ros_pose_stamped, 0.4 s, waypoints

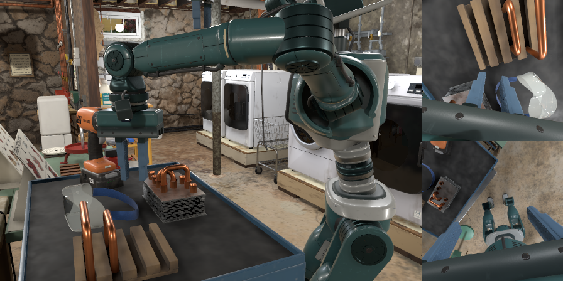R 416 -6 446, 0 0 -100, 0 -100 0, 110. L 426 475 140, 0 -1 -100, 99 11 0, 24. Base. Camera 130 1074 344, 23 -95 -21, -97 -24 -1
right_pose: {position: {x: 0.4161, y: -0.0056, z: 0.4456}, orientation: {x: -1.000, y: 0.000, z: -0.001, w: 0.001}}
right_gripper: {position: 0.1100}
left_pose: {position: {x: 0.4262, y: 0.4748, z: 0.1399}, orientation: {x: 0.666, y: 0.746, z: -0.005, w: 0.002}}
left_gripper: {position: 0.0243}
base: {forward: 0.0000, left: 0.0000, turn_left: 0.000}

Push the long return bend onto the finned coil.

right_pose: {position: {x: 0.4160, y: -0.0055, z: 0.4456}, orientation: {x: -1.000, y: 0.000, z: 0.000, w: 0.001}}
left_pose: {position: {x: 0.4388, y: 0.5507, z: 0.1289}, orientation: {x: 0.473, y: 0.881, z: -0.003, w: 0.003}}
base: {forward: -0.0002, left: -0.0001, turn_left: 0.000}
